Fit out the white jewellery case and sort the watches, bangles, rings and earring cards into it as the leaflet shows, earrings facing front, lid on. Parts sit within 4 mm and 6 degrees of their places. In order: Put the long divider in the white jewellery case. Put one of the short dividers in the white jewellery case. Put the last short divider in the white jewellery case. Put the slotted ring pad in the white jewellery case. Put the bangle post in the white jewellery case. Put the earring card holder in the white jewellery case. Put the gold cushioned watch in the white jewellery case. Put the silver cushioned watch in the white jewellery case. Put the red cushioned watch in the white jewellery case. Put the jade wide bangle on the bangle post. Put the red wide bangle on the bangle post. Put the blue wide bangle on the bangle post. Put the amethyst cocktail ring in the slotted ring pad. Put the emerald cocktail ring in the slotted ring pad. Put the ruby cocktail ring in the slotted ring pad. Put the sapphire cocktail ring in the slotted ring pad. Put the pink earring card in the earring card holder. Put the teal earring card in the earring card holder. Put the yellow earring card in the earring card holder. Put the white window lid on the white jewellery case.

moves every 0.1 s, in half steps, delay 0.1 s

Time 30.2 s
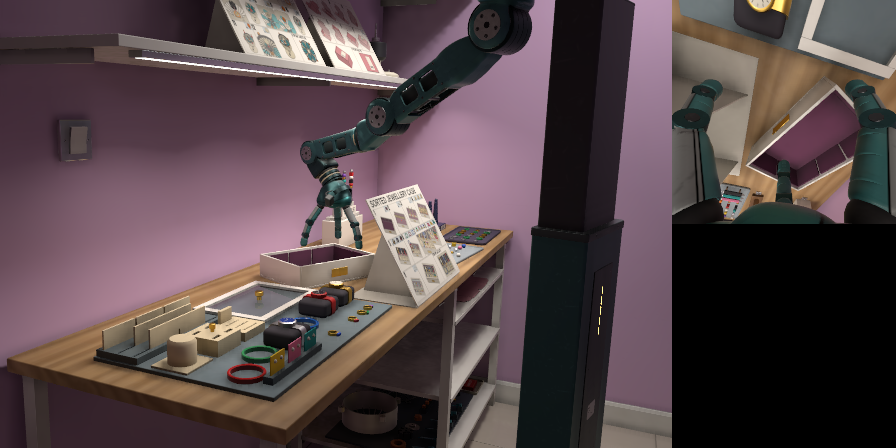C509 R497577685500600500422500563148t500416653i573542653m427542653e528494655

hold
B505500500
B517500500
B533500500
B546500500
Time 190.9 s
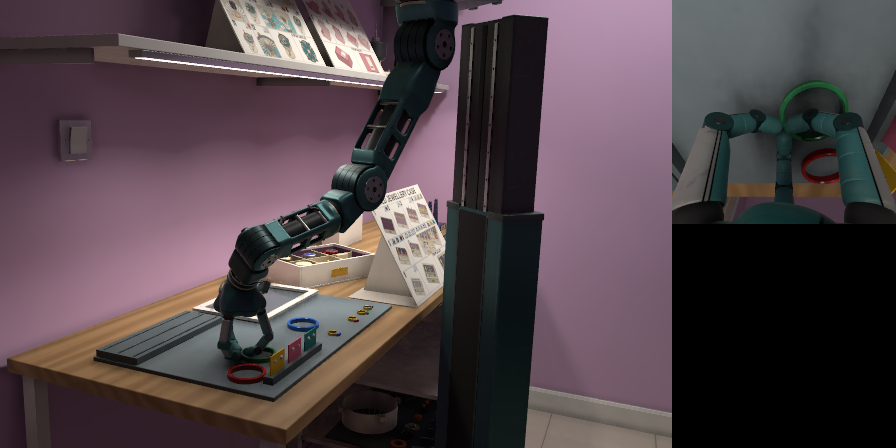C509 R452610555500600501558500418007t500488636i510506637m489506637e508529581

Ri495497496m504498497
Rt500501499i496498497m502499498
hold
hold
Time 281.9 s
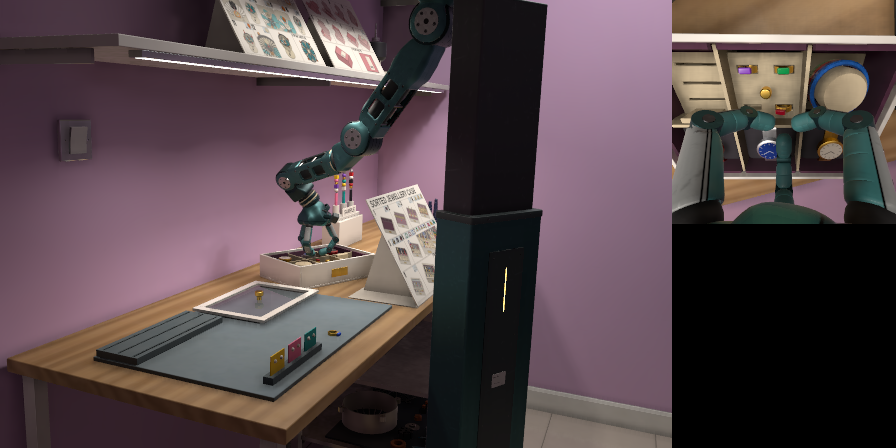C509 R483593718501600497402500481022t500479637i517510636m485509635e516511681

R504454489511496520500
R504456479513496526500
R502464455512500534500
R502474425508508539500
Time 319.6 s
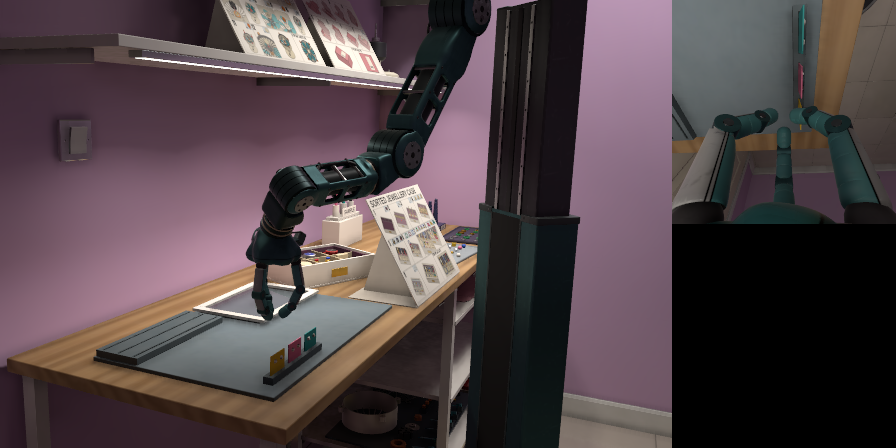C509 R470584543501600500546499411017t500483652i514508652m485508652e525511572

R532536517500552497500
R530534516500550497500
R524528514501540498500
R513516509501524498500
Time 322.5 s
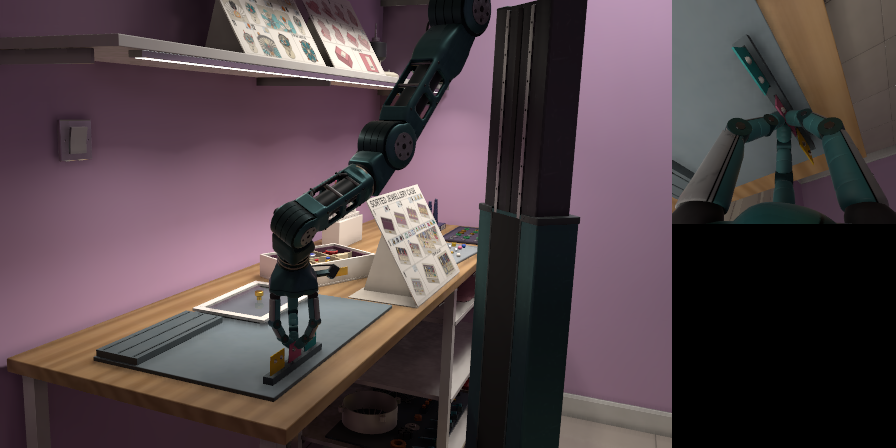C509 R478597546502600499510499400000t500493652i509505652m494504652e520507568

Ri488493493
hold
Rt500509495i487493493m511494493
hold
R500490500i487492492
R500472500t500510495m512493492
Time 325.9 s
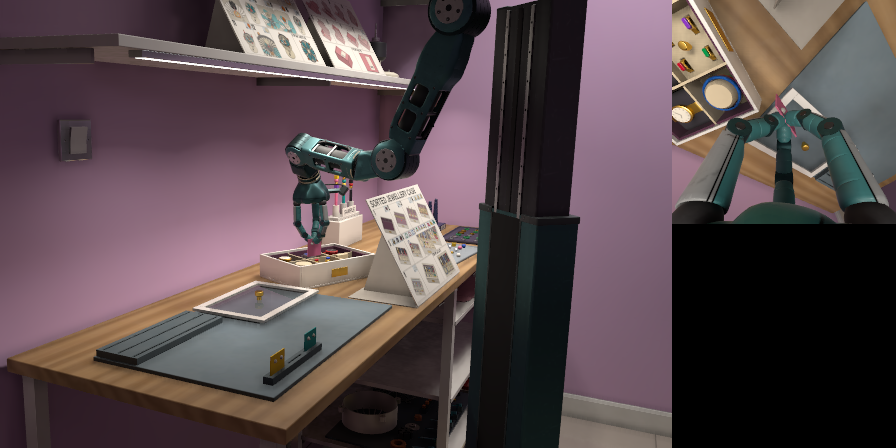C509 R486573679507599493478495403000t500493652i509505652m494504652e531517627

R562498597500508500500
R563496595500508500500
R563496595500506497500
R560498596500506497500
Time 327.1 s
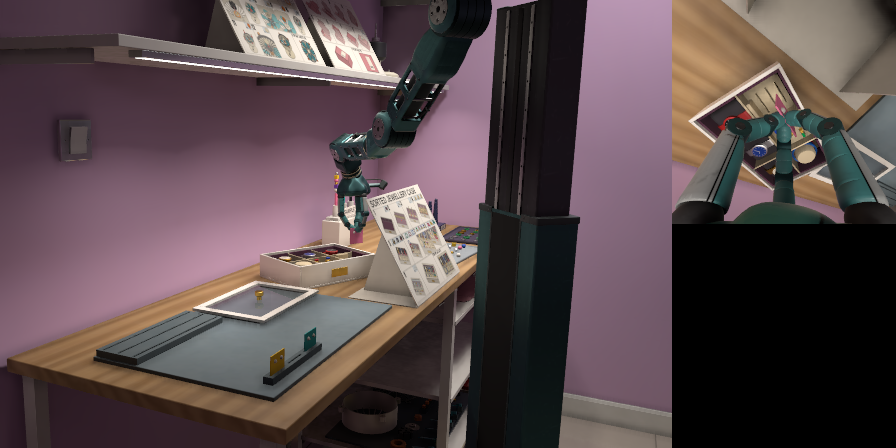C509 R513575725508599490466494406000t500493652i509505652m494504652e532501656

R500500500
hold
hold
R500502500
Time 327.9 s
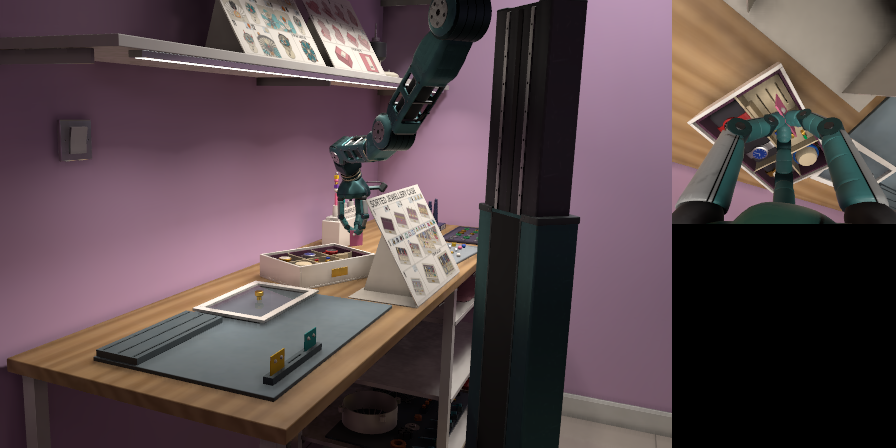C509 R513579725508599491466494406000t500493652i509505652m494504652e532506656

R500552500e498538503
R500544500e499540502
R500538500t500510495e498542499
R500528497e501546496
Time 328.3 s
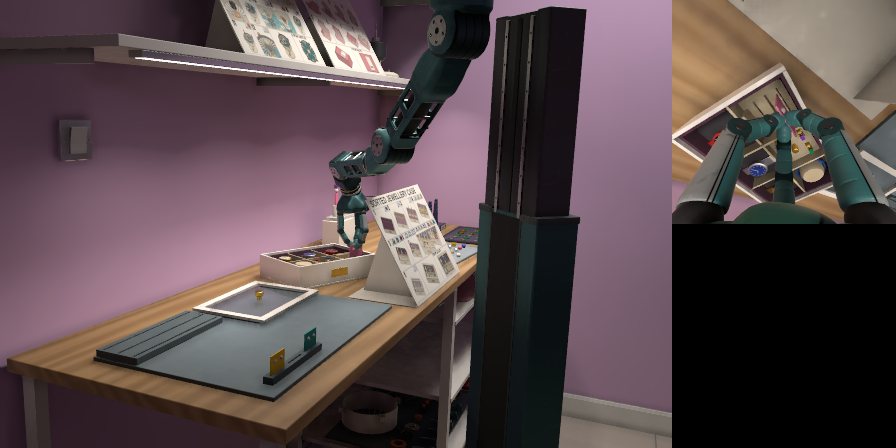C509 R513589725508599491466494406000t500493652i509505652m494504652e532512657

Re501532496
R500502500
Rt500510494
hold
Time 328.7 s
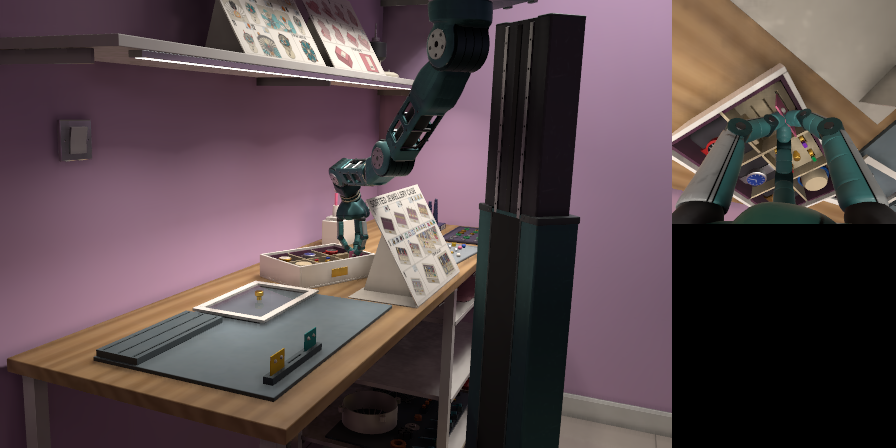C509 R513592725508599491466494406000t500493652i509505652m494504652e532519656

hold
hold
hold
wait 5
R498502499496500502500
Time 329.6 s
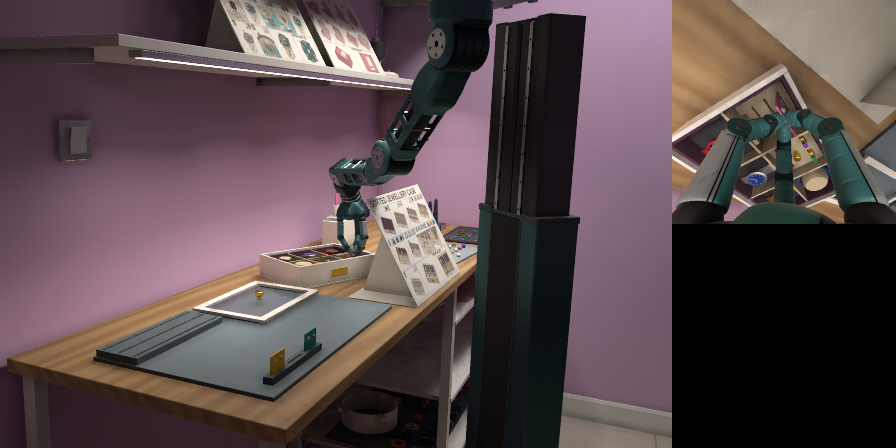C509 R513592725508599491466494406000t500493652i509505652m494504652e532518656

R498506499493498507500
R499510502
R502514501
R500516500
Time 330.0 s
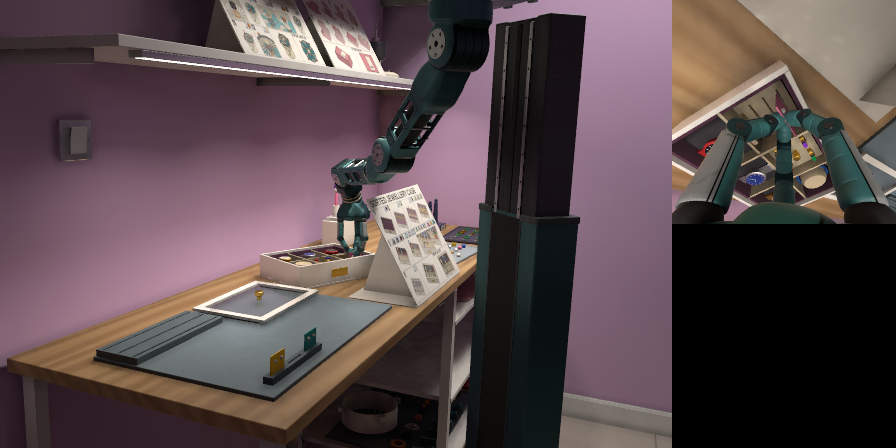C509 R512594725505599488468490406000t500493652i509505652m494504652e532517658

R501518498
R502518497
hold
hold
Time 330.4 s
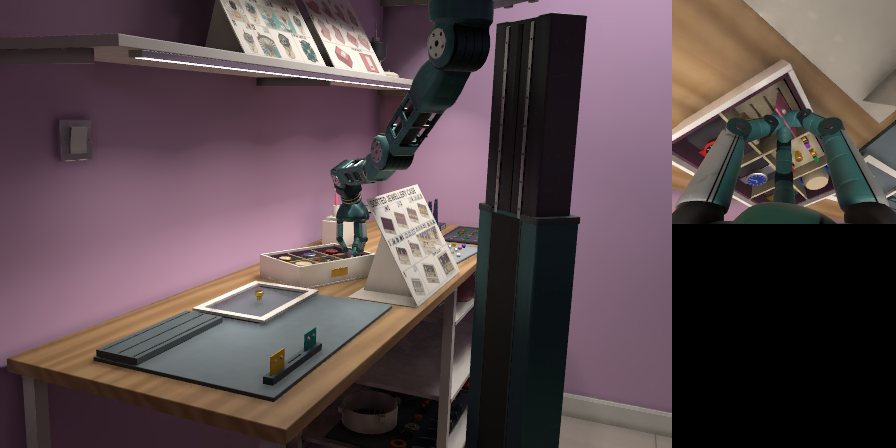C509 R512594725504599488468490406000t500494651i509505652m494504652e531516659

R505516493
R506514495
R505504493
R505494493
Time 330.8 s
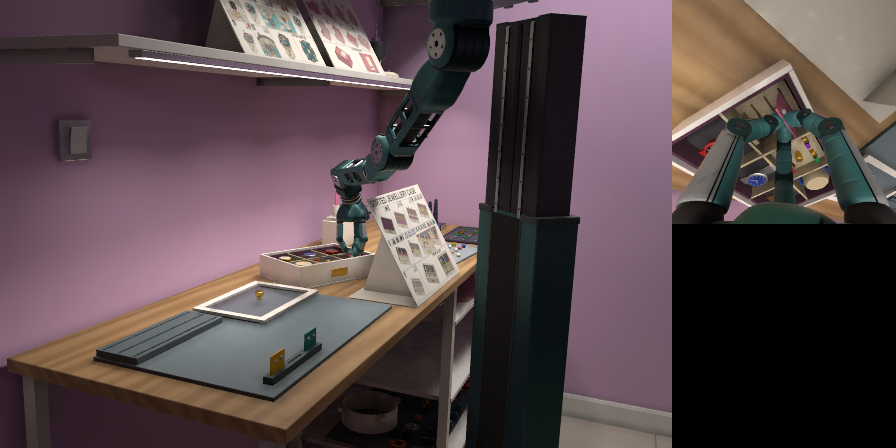C509 R512594725505599488468490406000t500494651i509505652m494504652e532516659

R502484497
R501478498
R501484498
R500494497
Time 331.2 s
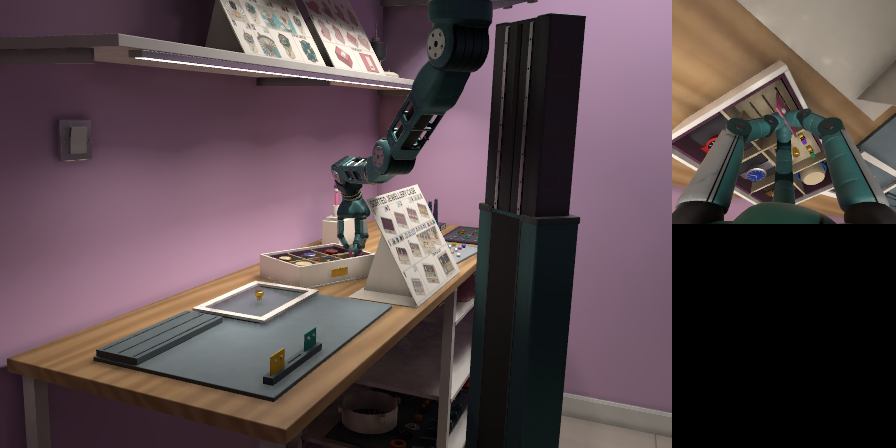C509 R513591725505599488467490406000t500494651i509505652m494504652e533518657

hold
hold
hold
hold
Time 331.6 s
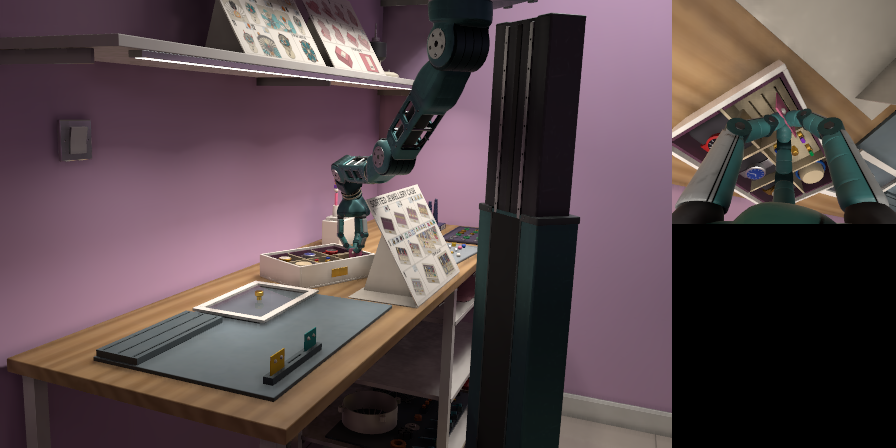C509 R512591725505599488467490406000t500494651i509505652m494504652e533518657

hold
R502502501498500506500
R503506502499500512500
R503514502499500509500
R502520501
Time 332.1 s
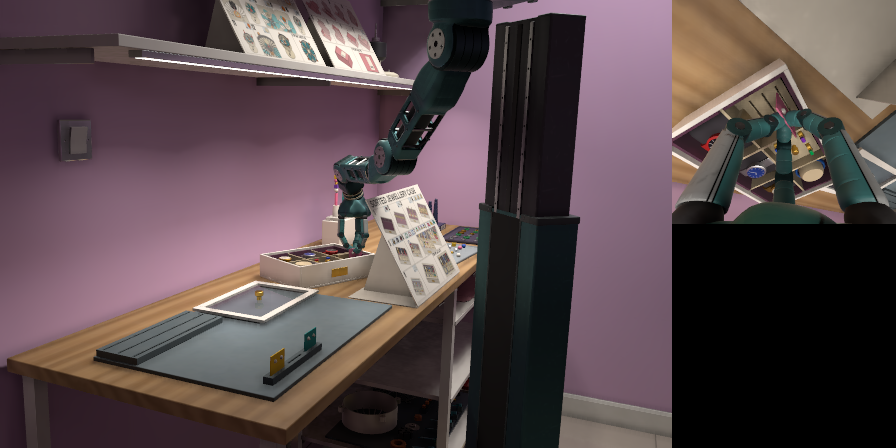C509 R513592725500599487468488406000t500494651i509505652m494504652e534519657

R500520503
R500518500
R502516497
R506514499
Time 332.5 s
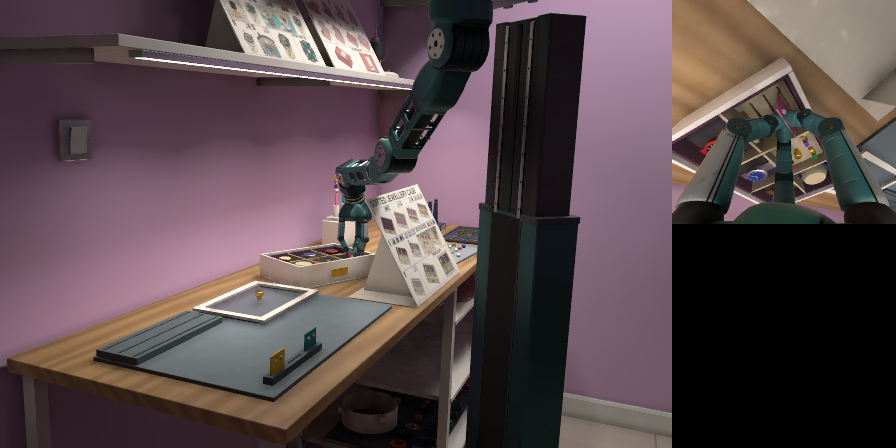C509 R512594725499599487468488406000t500494651i509505652m494504652e533517659

R506512499
hold
hold
R507498497
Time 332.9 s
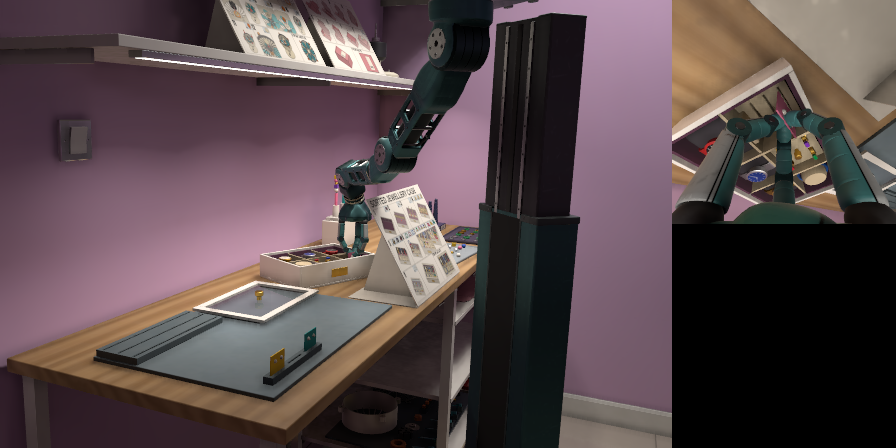C509 R512594725499599487468488406000t500494651i509505652m494504652e533517659

R507486497
R503476500
R498470499
R498480499
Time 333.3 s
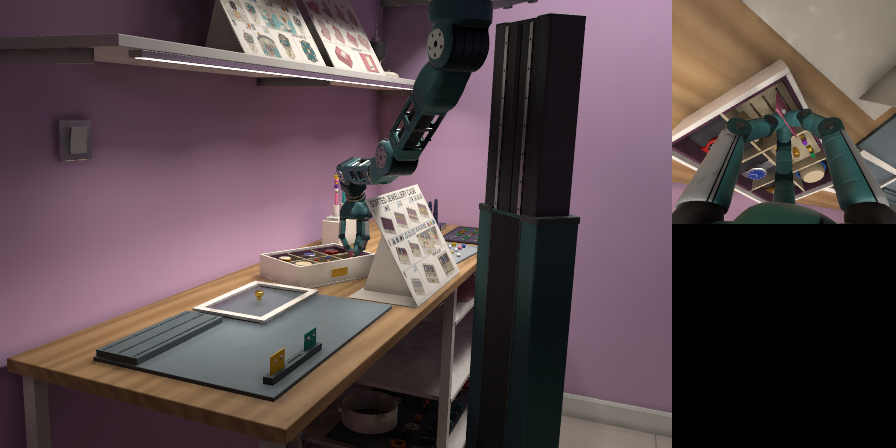C509 R513591725499599487468487406000t500494651i509505652m494504652e535519657

R498492499
hold
R500500500
hold
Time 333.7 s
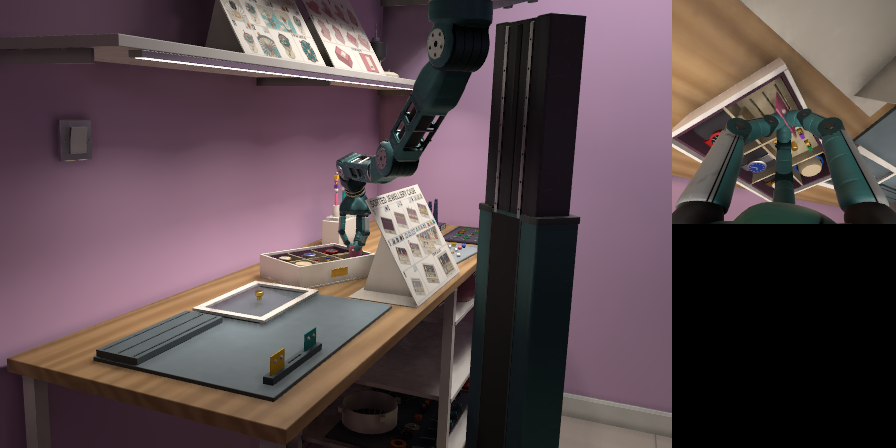C509 R513589725500599487468487406000t500494651i509505652m494504652e534519657

hold
hold
R501504498501500496500
R501508498502500494500
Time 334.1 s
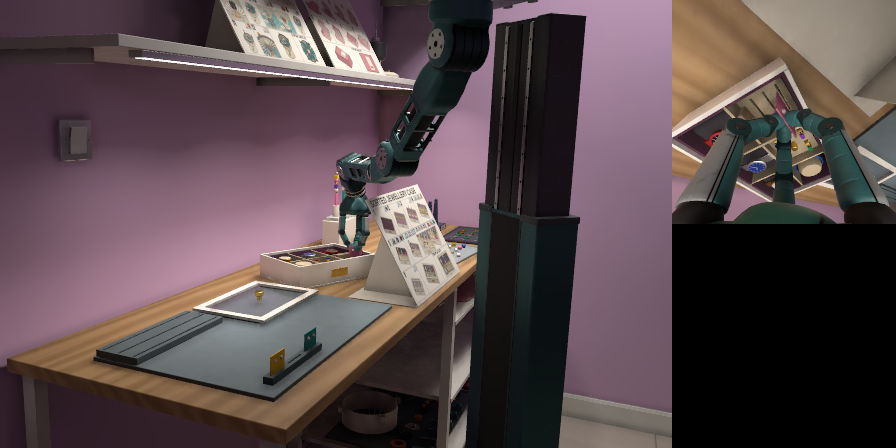C509 R513590725501599487468488406000t500494651i509505652m494504652e534519657

R500516500502500494500
R500524500
R500526500
R500524500
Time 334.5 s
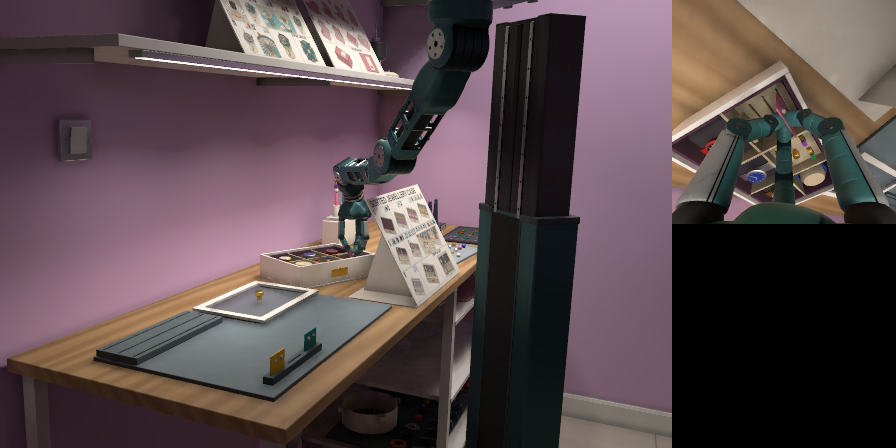C509 R513593725503599487468489406000t500494651i509505652m494504652e533518658

R500516500
hold
hold
hold
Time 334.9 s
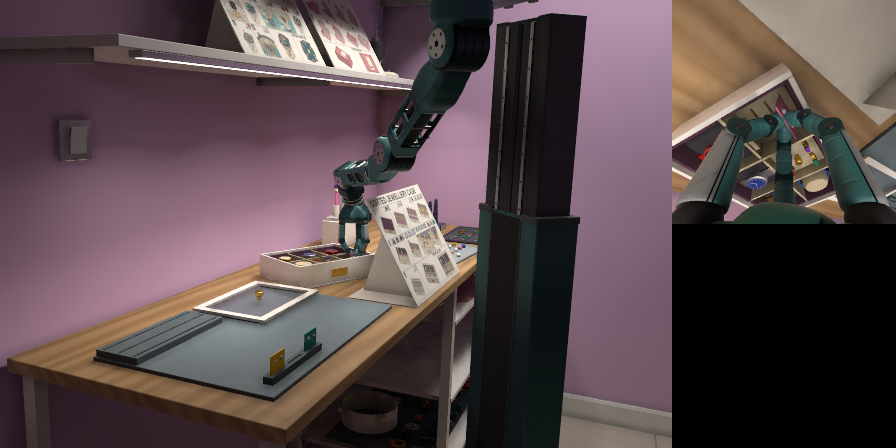C509 R513595725503599488468489406000t500493651i509505652m494503651e533516659

R498500499
R500500500
hold
hold
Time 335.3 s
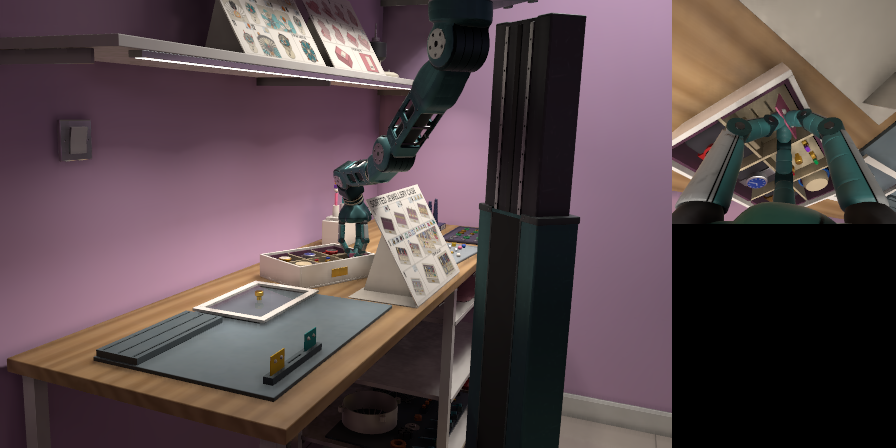C509 R513595725503599487468489406000t500493651i509505652m494504651e533516659

hold
Rt500507497i491495495m509495495
Rt500502499i497498499m503498499
Rt500499500i501500500m499501500
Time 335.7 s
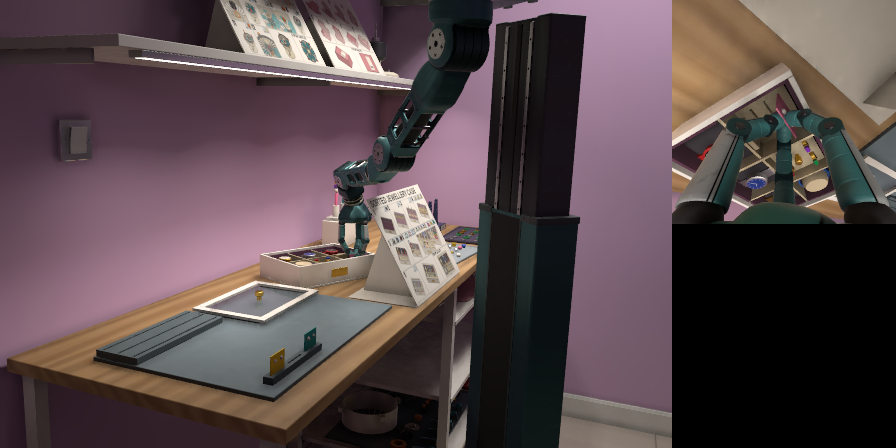C509 R513595725503599487468489406000t500493652i509505652m494504652e533516659

Rt500498500m498501500
Rt500497499i501501499m498501499
Ri502501499m498501499
Rt500497500m498501500
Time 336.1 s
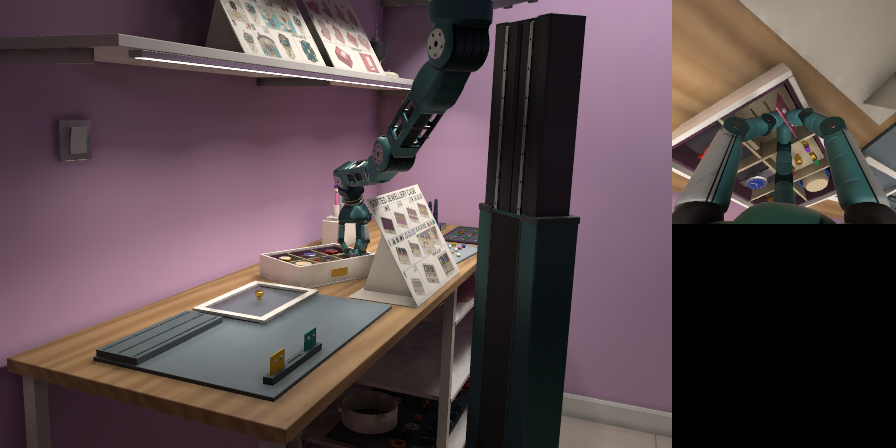C509 R513595725503599488468489406006t500490651i511507652m491505651e533516659

Ri502501500m498501500
Ri501500500m498501500
Rt500498500m498501500
hold
hold
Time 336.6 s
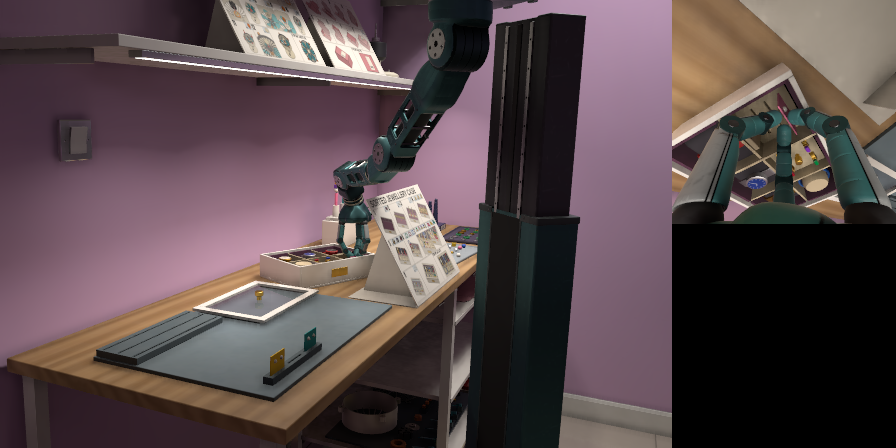C509 R513595725503599488468489406011t500487652i512507652m489507651e533516659

hold
R500500497t500497501i502501501m497502501
R498502496
R498498496t500497501i503501501
R500496497
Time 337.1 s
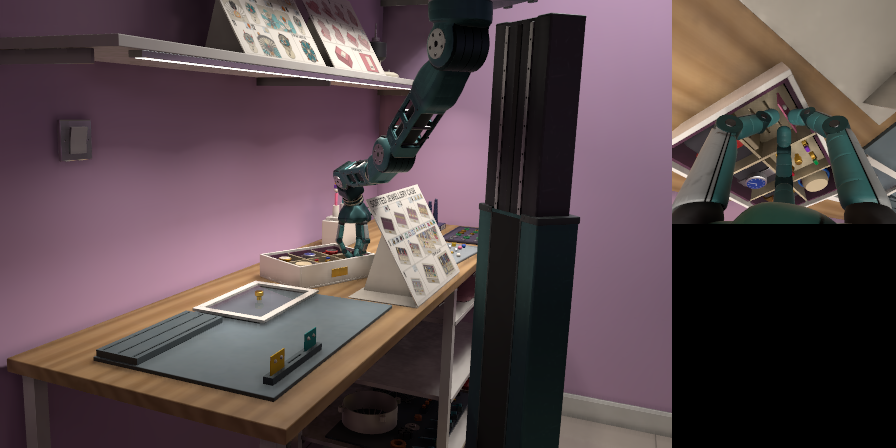C509 R513595725503599488468489406014t500484652i512507652m486508652e533517659

R501492498i503502501
R500490500t500499500i503502501
R500492500i502501500
hold
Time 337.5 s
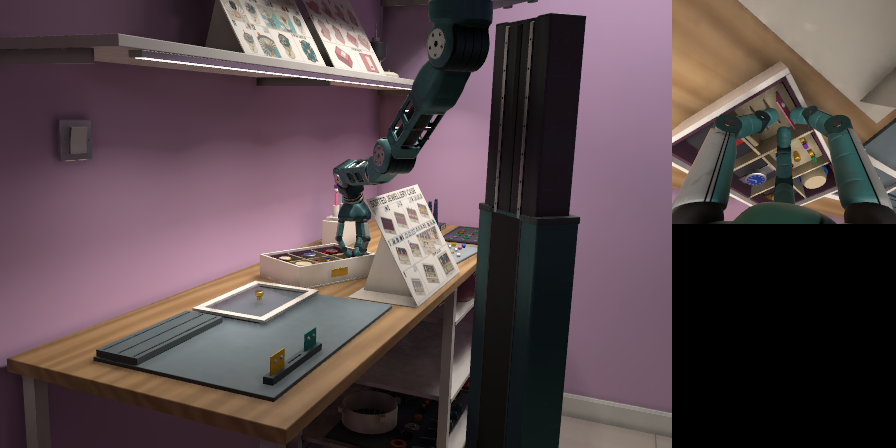C509 R513594725503599488468489406018t500483653i515509653m486508652e533517658

Ri499500500
hold
R500498500
R500490500e499488502
R500474500e499472502
R500458500e500460500
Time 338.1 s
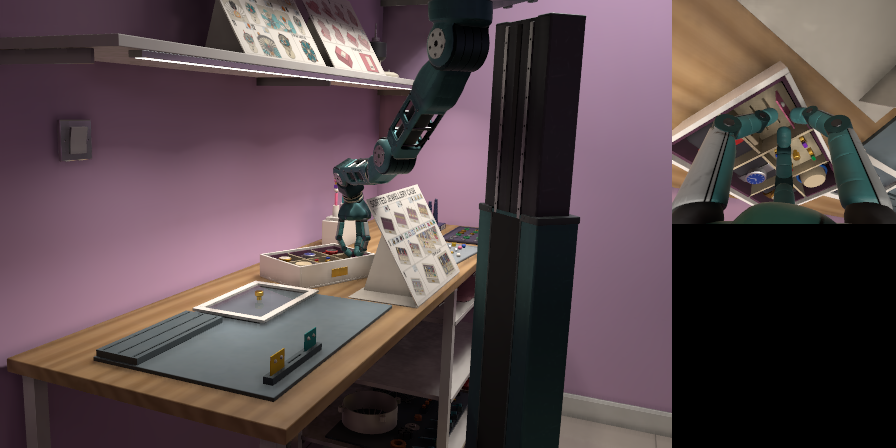C509 R513592725503599487468489406018t500483653i515509653m486508652e533515658

R500448500e501458498
R501446498e501460498
R501452498e501458498
R501460498e499454502
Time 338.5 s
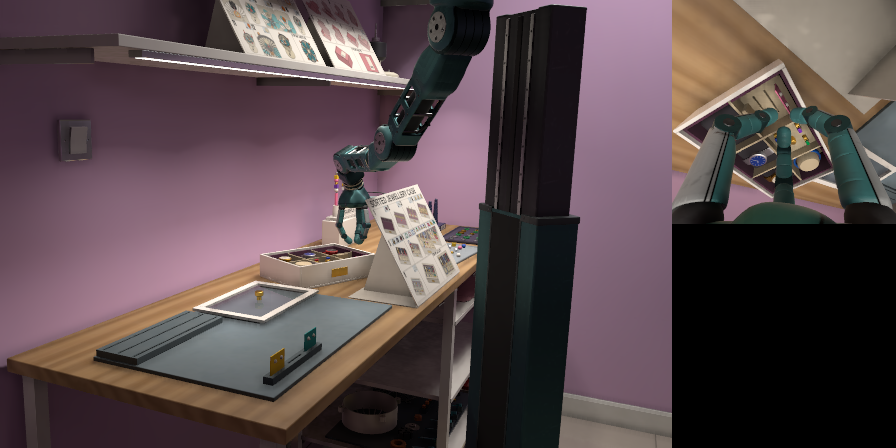C509 R513581725503599488468489406018t500483653i515509653m486508652e533507657

R500470500e498450506
hold
R500496500
hold
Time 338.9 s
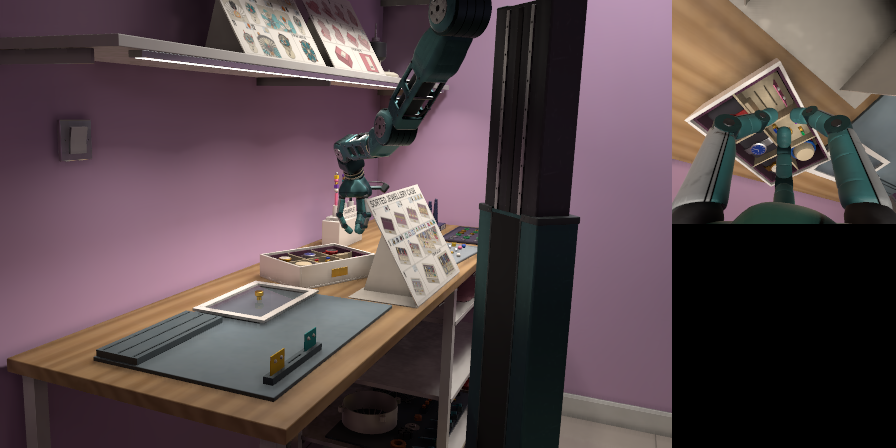C509 R513577725503599487468489406018t500483653i515509653m486508652e533500658

hold
hold
R489500480
R478500455500498500500
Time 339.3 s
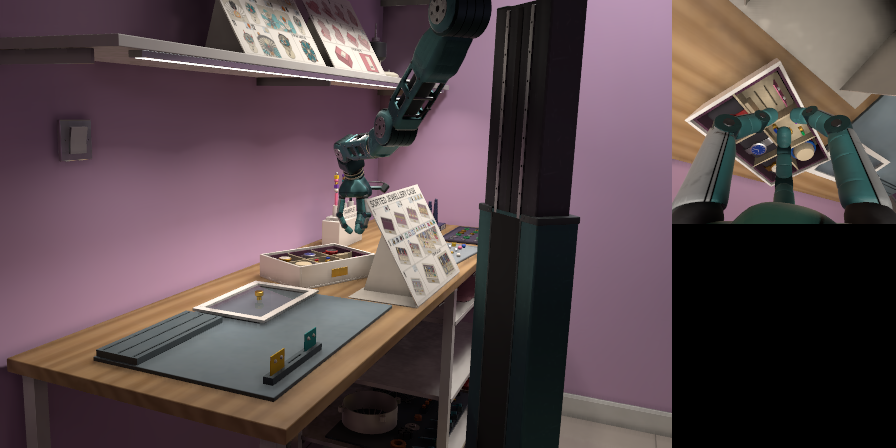C509 R513576725503599488468489406018t500483653i515509653m486508652e533501657

R463502428500496500500
R452504408502494501500
R446506399502494501500
R445506398500492500500
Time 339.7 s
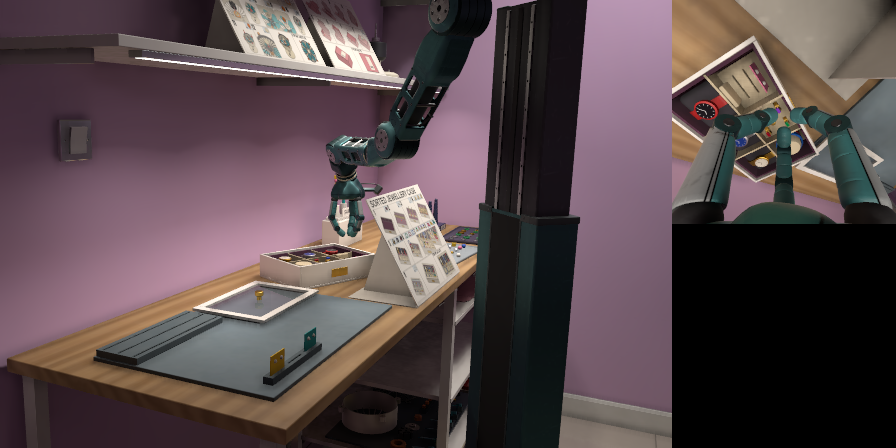C509 R504577709503599489471490405018t500483653i515509653m486508652e533511641

R446506399500492500500
R449506398500492500500
R453506396500492500500
R455506393502492501500
